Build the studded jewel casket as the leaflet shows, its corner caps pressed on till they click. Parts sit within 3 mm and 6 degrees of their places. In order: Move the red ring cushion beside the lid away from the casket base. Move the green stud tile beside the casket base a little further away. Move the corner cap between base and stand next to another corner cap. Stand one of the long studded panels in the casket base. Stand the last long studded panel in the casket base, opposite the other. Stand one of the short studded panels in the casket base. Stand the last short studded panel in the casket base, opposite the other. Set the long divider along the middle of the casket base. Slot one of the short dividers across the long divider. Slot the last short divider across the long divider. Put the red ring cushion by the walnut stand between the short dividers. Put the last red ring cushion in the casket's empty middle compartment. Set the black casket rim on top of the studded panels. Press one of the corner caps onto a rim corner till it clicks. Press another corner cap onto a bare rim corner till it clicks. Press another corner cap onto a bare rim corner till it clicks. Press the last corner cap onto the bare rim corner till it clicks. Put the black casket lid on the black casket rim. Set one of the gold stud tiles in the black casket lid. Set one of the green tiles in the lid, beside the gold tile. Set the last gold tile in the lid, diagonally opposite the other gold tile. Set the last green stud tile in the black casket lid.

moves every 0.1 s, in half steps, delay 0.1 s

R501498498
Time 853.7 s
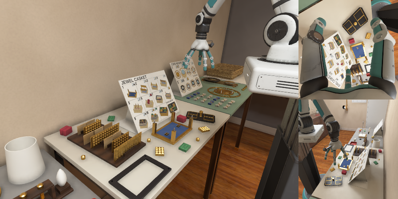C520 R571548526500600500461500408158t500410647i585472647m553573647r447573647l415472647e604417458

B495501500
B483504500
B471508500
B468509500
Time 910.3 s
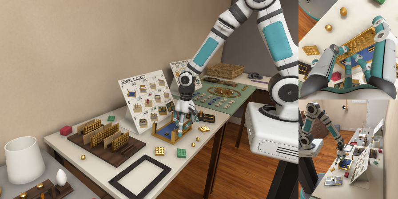C520 R546616462503600499421503561010t500488647i589471645m508511646r492511646l400467640e595469436

Rt500496499m503503499r497503499
Rr498503500
Rt500497501i509497495m501502501l495499496
Ri516495491l493498495
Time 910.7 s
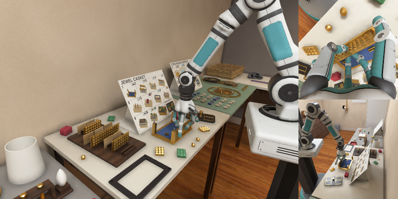C520 R546616462503600499421503561017t500484646i591471644m510513645r490513646l400467640e595469436

Ri516495490l493498494
Ri514495490l492497493
Ri509497493l493498494
Ri506498495
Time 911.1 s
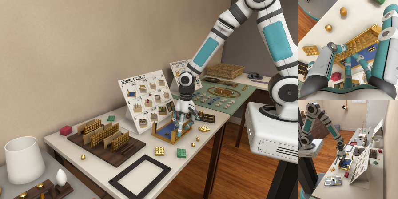C520 R546616462503600499421503561018t500483647i610464632m510514646r490514646l390464632e595469436

R503496499l497499497
R503484499
R500466500
R489438499
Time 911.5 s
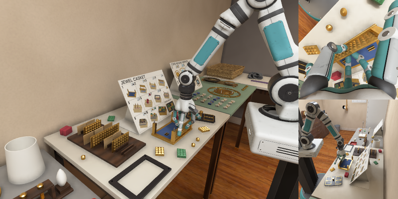C520 R546613462503600499421503561018t500483647i612464630m510514646r490514646l388464629e598467434

R473420495t500498500m501501501r499502501
R434438487
R396470477500498500500m501501500
R376490473
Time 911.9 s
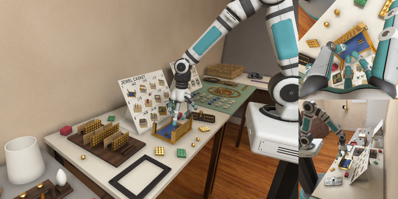C520 R533600459503600500420502560021t500481647i612464630m511515647r489515647l387463629e598467431

R374492472499498502500
R377494474
R377494474500498504500
R377494474
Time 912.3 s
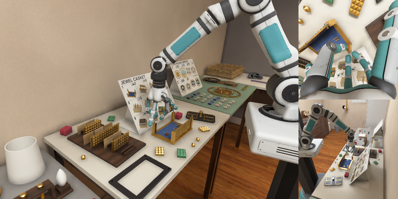C520 R506599453502600500420502559022t500481647i612464630m511515647r489515647l387463629e583475431

R377492474499498502500
R377492474499498502500
R377492474500498504500
R380494473500498504500
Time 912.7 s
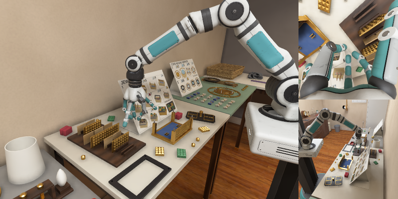C520 R479598447502600500419501558022t500481647i612464630m511515647r489515647l387463629e567488430

R384494475
R392506477501498503500
R408520481500498504500
R443530487
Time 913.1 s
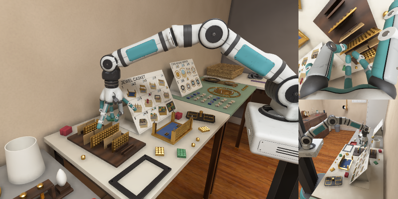C520 R455600441501600500418501557022t500481647i612464630m511515647r489515647l387463629e552508428

R477530496
R497518501
hold
R504498502
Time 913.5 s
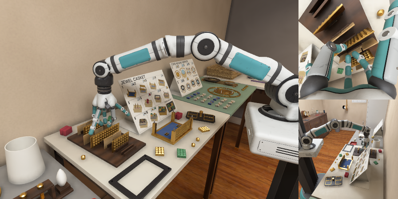C520 R452605440500600500418500557022t500481647i612464630m511515647r489515647l387463629e550513428

hold
hold
hold
hold
R504496502
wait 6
R504508502
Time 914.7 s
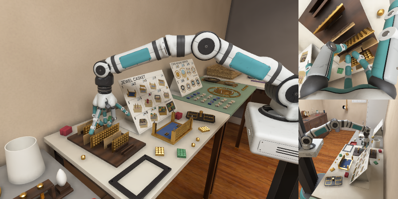C520 R452604441500600500418500557022t500481647i612464630m511515647r489515647l387463629e550513428

R504520502
R504538502
R502546501
R502540501
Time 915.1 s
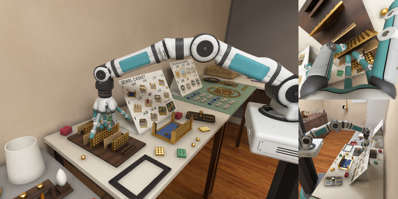C520 R452612441500600500418500557022t500481647i612464630m511515647r489515647l387463629e549516428

R502526501
R502510501
R504502500
hold
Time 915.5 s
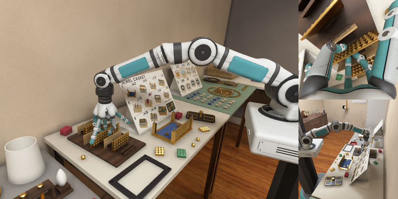C520 R452616441500600500418500557022t500481647i612464630m511515647r489515647l387463629e548518428

hold
Rt500502500m499499500r501498500
Rt500505500m497496500r503495500
Rt500505500
Rt500505500m497496500r504495500
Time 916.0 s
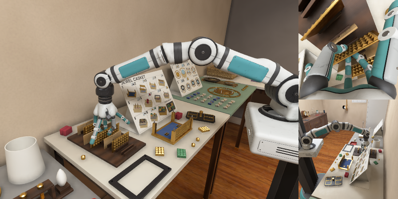C520 R452616441500600500418500557014t500485647i612464630m509512647r491512647l387463629e548518428

Rt500505500m497496500r504495500
Rt500505500m497495500r501499499
Rt500502500m496495500
Rt500505497m497496497r504494496l501500501
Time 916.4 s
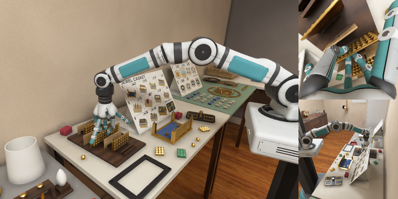C520 R452616441500600500418500557009t500488648i612464630m507510649r492511647l387463629e548518428

Rt500512492i498500502m493491492r508488493l504501504
Rt500518487i495501505m490486487r512484489l506502505
Rt500519487i493502506m490485488r511484489l506502505
Ri492503506l506502505
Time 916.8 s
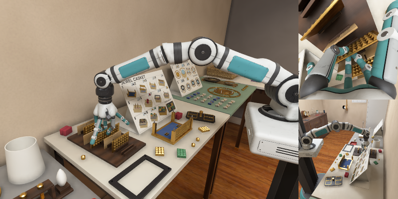C520 R452616441500600500418500557005t500490646i607465634m506509646r494509647l393465634e548518428

Rt500518488i494502505l506502505
Rl506502505
Ri499500500l506502504
Rl506502504
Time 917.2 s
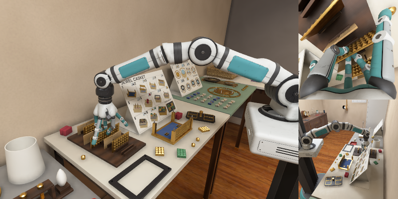C520 R452616441500600500418500557005t500490646i599468641m506509646r494509647l401468640e548518428

hold
Rl504502503
R503496499
hold
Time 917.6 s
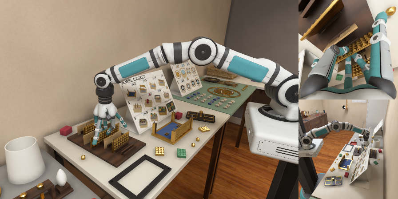C520 R452616441500600500418500557005t500490646i595469643m506509646r494509647l404469643e548518428

Ri504499497m491486489l499499499
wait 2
R503482499l501500500
R503464499
R504436502l503501501
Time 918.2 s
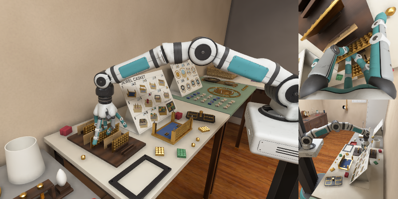C520 R452614440500600500418500557005t500490646i595469643m506509646r494509647l405469642e548516428

R505412503l504501502
R511392506
R521382512r510484488l504502502
R545390522
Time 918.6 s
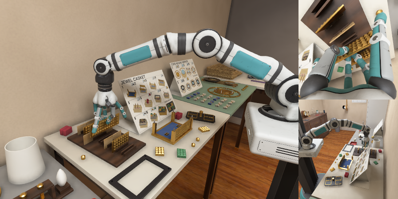C520 R453596441499600500418500557005t500490646i595469643m506509646r494509647l409470644e553506428

R567408532
R577430538
R574448536m492486490
R555478525
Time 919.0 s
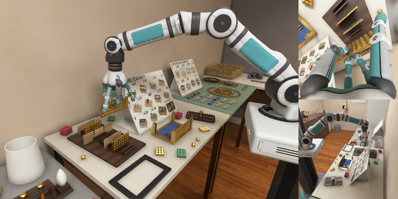C520 R467578448499600500418499557005t500490646i595469643m506509646r494509647l411471645e566488430

R529502514
R512510507
R505500503501500498500
hold
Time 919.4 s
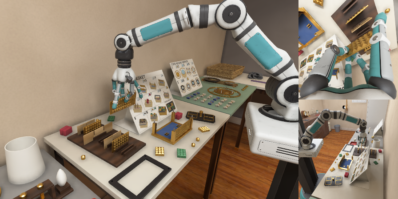C520 R472578451500600500418500557005t500490646i595469643m506509646r494509647l411471645e568486431

R503494499
hold
hold
R502498501
hold
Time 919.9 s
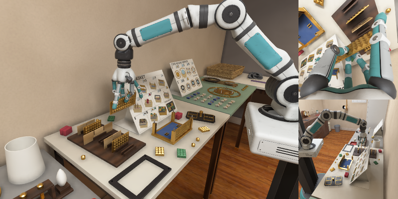C520 R472578450500600500418500557005t500490646i595469643m506509646r494509647l411471645e568486430

hold
hold
B502502500
B508510500
B517520500
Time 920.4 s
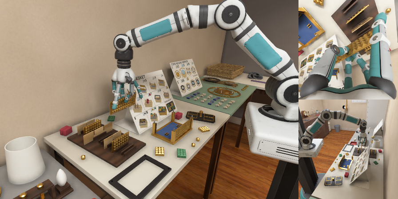C520 R471578450500600500418500557005t500490646i595469643m506509646r494509647l411471645e566487430

B526530500
B533538500
B538544500
B541547500
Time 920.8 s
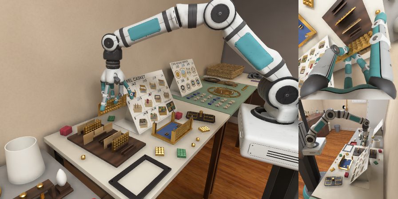C520 R455579442500600500418500557005t500490646i595469643m506509646r494509647l411471645e548487421

B541547500
Rt501518488m493485490r510483487 B538544500
B534539500
Rt501517488 B528532500
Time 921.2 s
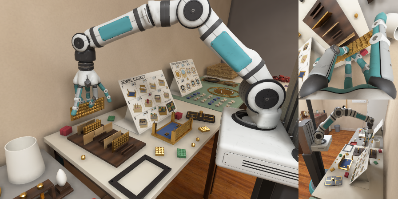C520 R429579429500600500418500557005t500490646i595469643m507508646r494508646l411471645e526486409

B520523500
Rt501518488m493486490r510483488 B511512500
hold
hold
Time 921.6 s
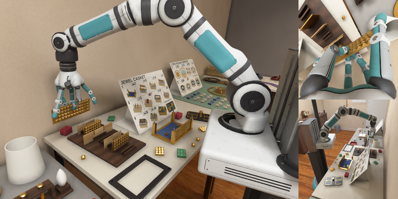C520 R422579425500600500418500557005t500489646i595469643m507508646r494508646l411471645e519486406

hold
hold
Rt501518489
Rt501518489
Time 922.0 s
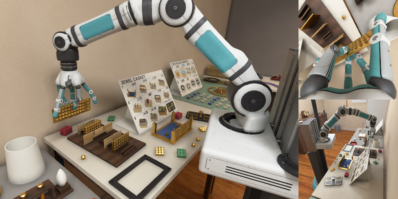C520 R422579426500600500418500557005t500489646i595469643m507508646r495508647l411471645e518487406

Rt501518488
Rt501519488m493487491r509483488
Rt501519488
Rt502519488
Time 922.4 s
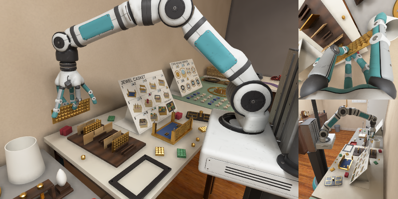C520 R422578426500600500418500557005t500489646i595469643m507508646r494508647l411471645e518487406

R504488500t502519488
R506474501500502500500t502519488
R529466502500518500500t502519488
R564468503500544500500t502519488
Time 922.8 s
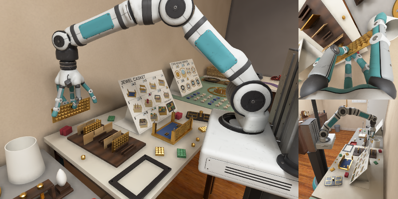C520 R423576426500600500419500559005t500489647i595469643m507508646r494508647l411471645e521484405

R596480504500566500500t502519488
R615496506500582500500t502519488
R624510506500588500500t502519487
R626514507500590500500t502519487
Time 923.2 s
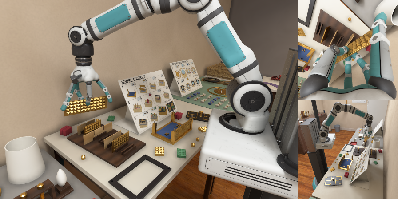C520 R444574427500600500459500591005t500489647i595469643m507508646r494508647l411471645e538471404

R624512511498590499500t502519487
R620512518498590499500t502518488
R615512527500590500500t502518488r509483487
R611514535501590498500t502519488
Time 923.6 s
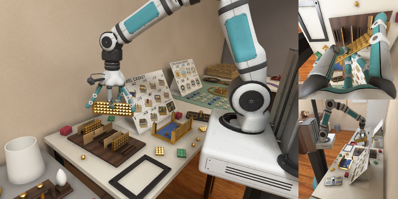C520 R472578431499600500532500595005t500489646i595469643m507508646r494508647l411471645e556463402

R605514546499590497500t502519487
R600514555498590499500t502518488
R594512565500590500500t502518488
R588512576501590498500t502518488
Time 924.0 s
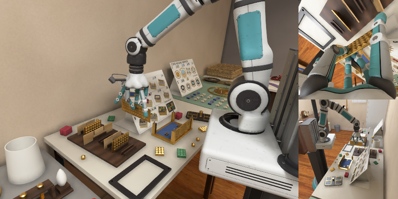C520 R491581440499600499579501561005t500489646i595469643m507508646r494508646l411471645e567461401

R584512585501590498500t502519488
R579514593501590498500t502519488
R578514600501590498500t502519488
R577514601501588498500t502519488
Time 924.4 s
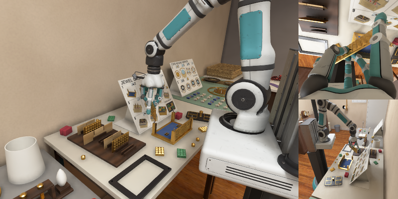C520 R508585459499600499600501498005t500489647i595469643m507508646r494508646l411471645e569461405

R571520596501582498500t502519488
R561530584501574498500t502519488
R543538560501552498500t502519487
R522536530503526499500t503519487
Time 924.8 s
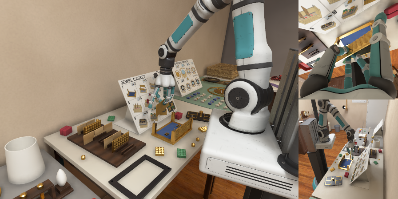C520 R522591477499600499582500443005t500489647i595469643m507508646r494508646l411471645e566463415

R506526510t503519487r508483488
Rt503518488
Rt503518488m493487492
Rt503519488
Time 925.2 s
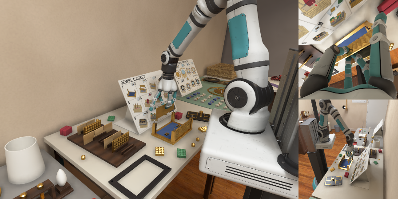C520 R524596480500600500578500438005t500489646i595469643m507508646r494508646l411471645e565464417

Rt503519488
Rt503519488
Rt503519487
Rt503519487
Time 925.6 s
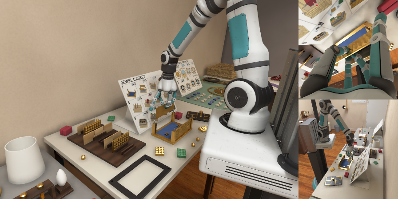C520 R524596480500600500579500438005t500489647i595469643m507508647r494508646l411471645e565464417

Rt503519487
Rt503519487
Rt503519488
Rt503519488
R503498499500502500500t503519487
R504498497502502501500t503519487r508483488
R503496495504502502500t503519487
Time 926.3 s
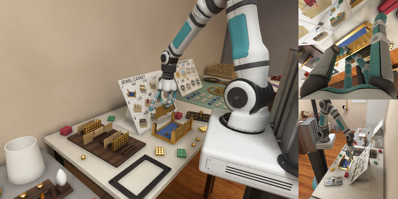C520 R524596480499600500578501438005t500489647i595469643m507508647r494508646l411471645e565464417

R503494495504504502500t503519487
R502500496504502502500t503519487
R503510499t503519487
R503516499501500503500t503519487
